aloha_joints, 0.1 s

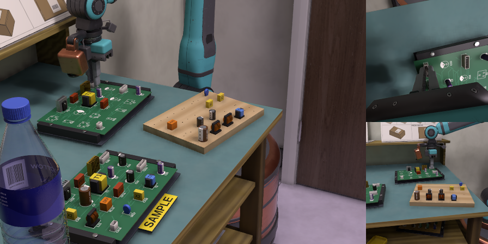R joints 2 -12 119 0 73 -14, 518 -17 890, 0 0 -100, -21 98 0, 9. Camera 1655 1109 1582, -72 -52 -46, -58 82 -2
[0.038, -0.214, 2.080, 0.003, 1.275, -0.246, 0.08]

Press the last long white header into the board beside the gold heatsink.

[0.037, -0.210, 2.090, 0.002, 1.261, -0.249, 0.00]
